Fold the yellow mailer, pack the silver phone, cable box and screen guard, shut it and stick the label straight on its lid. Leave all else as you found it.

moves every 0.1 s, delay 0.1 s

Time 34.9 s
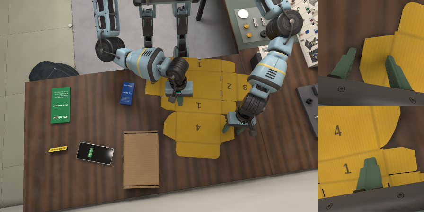C575 R529732320515593466402518507000e454702370 L588747288489593466401491507055e620672375

R524510543501500495500
R518518538e504516515
R510526529e500514514
R504530522500500499500e496514514
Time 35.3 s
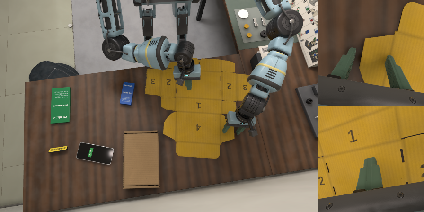C575 R540736339520592467403524507000e458710377 L588747288489593466401491507055e620672375

R501527513 L500501500
R500520505
R500515501
R500513501
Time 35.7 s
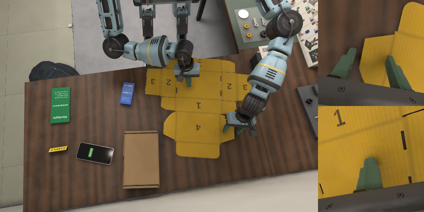C575 R541747345521592467403525507000e457714381 L587747288489593466401491507055e620672375

R500510501
R500510501501499501500
hold
hold
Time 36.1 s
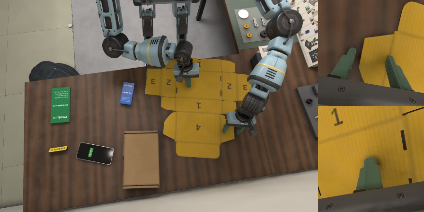C575 R541748345522591466404526507000e456715382 L587747288489593466401491507055e620672375

hold
hold
L501500498
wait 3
L493500501
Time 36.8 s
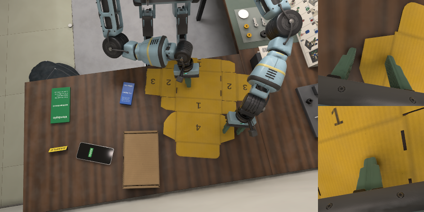C575 R541748345522591466403525507000e456715382 L588747288489593466401491507055e620672375

L487499502
L488494501
L491487500
L487484501
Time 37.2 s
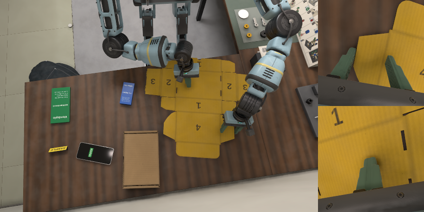C575 R541748345522591466403525507000e456715382 L585745289490593465401492507056e619671374

L485485501500500501489
L486498501497500501500
L489511500493500501477
L491520500492500501500
